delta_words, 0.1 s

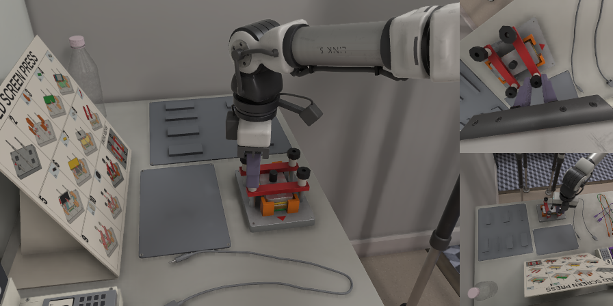R 39 435 562, 0 100 0, -10 0 -100, 21. Base. Camera 1268, 0 57 82, 100 0 0

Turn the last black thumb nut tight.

R cw 12 open 15 B500500500
